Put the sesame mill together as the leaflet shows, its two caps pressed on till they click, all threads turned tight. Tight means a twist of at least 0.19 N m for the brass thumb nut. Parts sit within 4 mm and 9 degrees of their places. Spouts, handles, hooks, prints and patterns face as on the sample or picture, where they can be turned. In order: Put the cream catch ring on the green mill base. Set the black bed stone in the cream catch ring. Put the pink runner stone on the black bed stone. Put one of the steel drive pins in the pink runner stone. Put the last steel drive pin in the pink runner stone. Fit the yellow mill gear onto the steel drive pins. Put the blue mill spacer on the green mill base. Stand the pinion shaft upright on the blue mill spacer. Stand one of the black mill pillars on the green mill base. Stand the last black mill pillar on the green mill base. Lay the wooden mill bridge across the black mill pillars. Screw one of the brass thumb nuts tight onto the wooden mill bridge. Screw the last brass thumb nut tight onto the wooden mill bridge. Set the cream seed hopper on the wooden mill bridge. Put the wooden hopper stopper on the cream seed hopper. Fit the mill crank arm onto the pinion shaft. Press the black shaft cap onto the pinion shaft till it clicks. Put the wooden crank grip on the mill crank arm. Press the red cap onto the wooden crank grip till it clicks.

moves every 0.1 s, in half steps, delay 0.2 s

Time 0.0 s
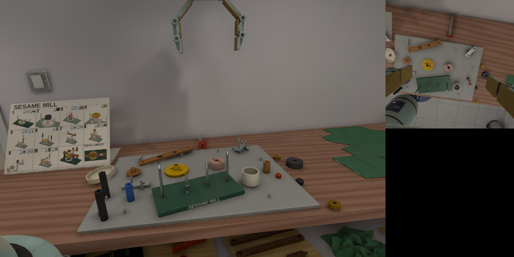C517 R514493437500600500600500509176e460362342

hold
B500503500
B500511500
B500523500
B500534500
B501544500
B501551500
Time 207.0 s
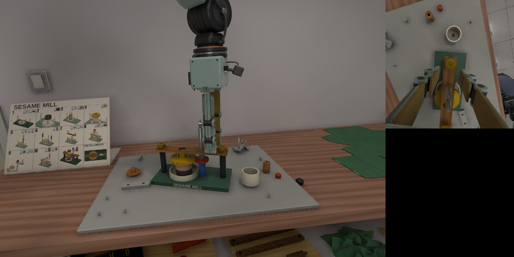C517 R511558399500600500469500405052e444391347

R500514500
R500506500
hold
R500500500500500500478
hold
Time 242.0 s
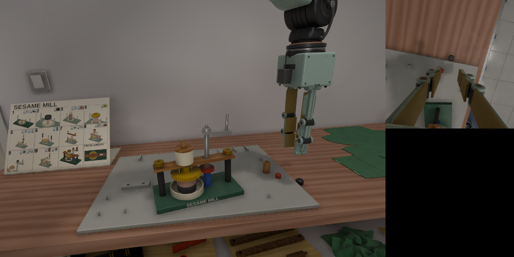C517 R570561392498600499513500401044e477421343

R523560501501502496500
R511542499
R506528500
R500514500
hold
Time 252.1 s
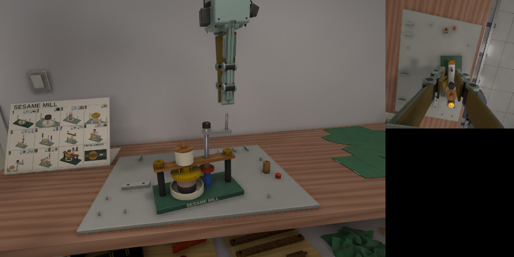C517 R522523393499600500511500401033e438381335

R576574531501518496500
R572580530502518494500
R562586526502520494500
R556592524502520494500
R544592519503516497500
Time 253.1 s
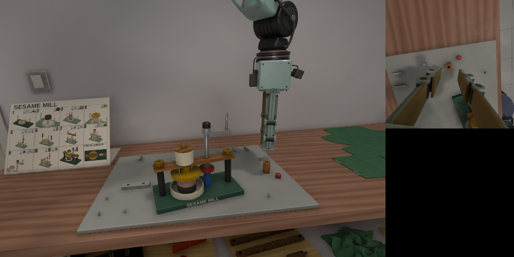C517 R554564406499600499478499402045e470418352

R500510500
hold
hold
hold
R500512500
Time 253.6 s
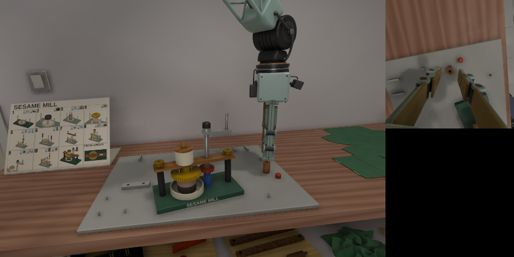C517 R555570407500600500475500403045e472421353

R500524500
R500538500
R500544500
R500538500
R500522500
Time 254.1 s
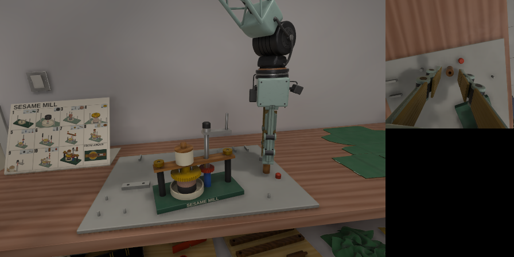C517 R555574407500600500475500403045e473423354

R500506500
hold
hold
R500500500501500498473
hold
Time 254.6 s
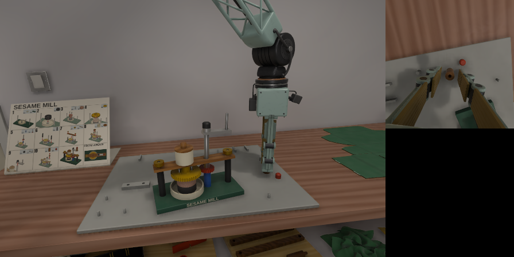C517 R555580407500600500475500403045e475426355

hold
hold
hold
hold
R500498500
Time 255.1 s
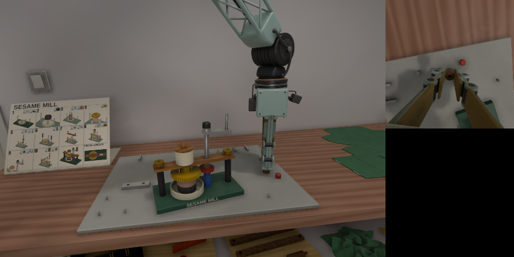C517 R555580407500600501475501403021e474426355

R500486500500500500496
R498470499
R493444496499494502500
R487424494499486502500
R473408488497480503500
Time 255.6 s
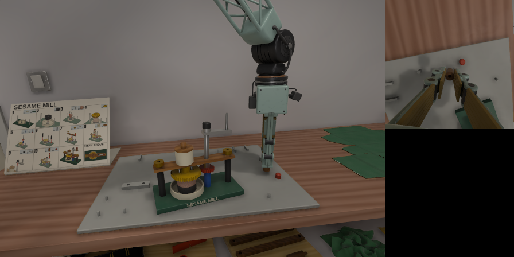C517 R555577407501600501475501403021e473424354

R463402482499476504500
R456402478499476504500
R450404476498476506500
R448408474498476506500
R447408473498474506500
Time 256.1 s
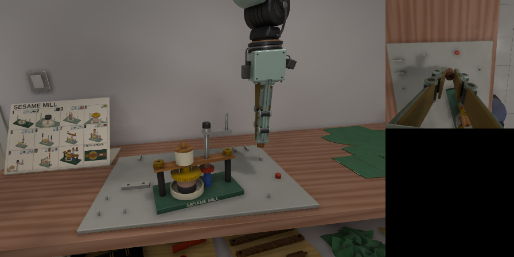C517 R547553403500600501494501400021e462406347

R442412472498474506500
R442416472496476507500
R450428476498480506500
R457442479498484506500
R468462486498488506500
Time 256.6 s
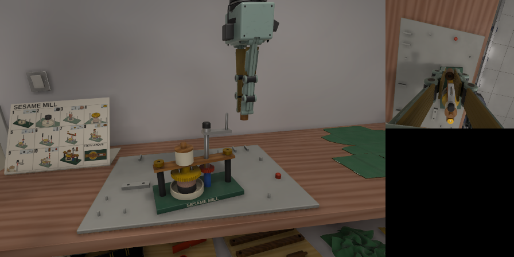C517 R532528396498600500517501401021e447388338

R481480492
R493494496497496503500
R497498500
hold
hold
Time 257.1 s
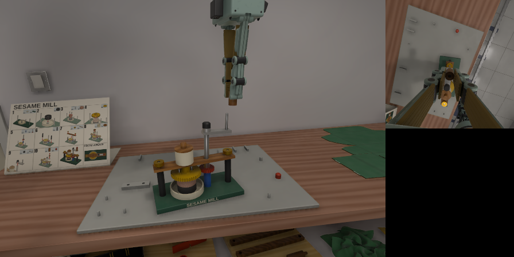C517 R525518392496600499526500404021e440382334

hold
R490506497
R481512494
R481518494
R487522497
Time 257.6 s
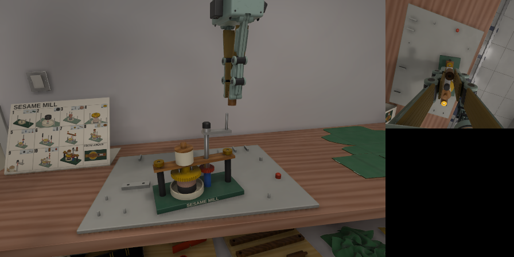C517 R524519392495600499527500404021e440382334

R493522499
R497518500
R498528496
R498540496
R500542497
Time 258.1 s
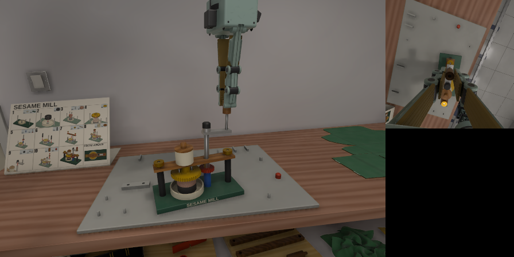C517 R521524391496600499527500404021e439381335

R500536497
R500524497
R500514500
R499506502
hold
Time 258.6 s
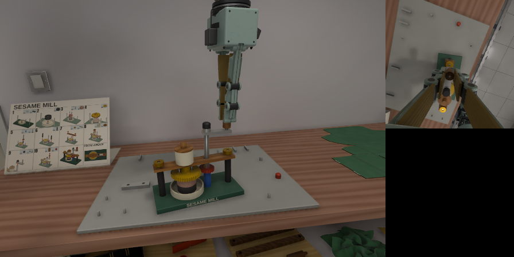C517 R520534390496600499527500404021e442384336

R500500500
hold
R500500500502500501512
hold
hold
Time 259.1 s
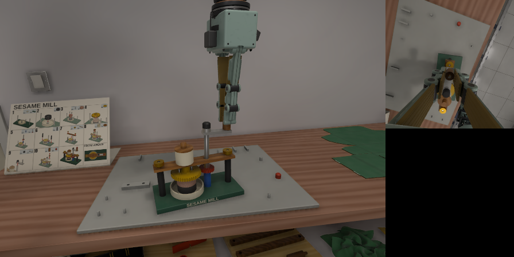C517 R520535390496600499527500404021e443384337

R500500500
R500498500
R500488500
R500474500
R500456500
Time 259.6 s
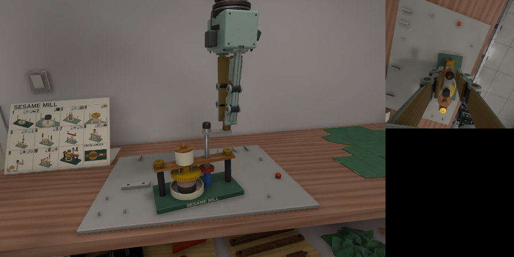C517 R520535390495600499527501404033e443384336

R504446501
R519462503
R535490506498500499506
R552526510
R566552512501500498500
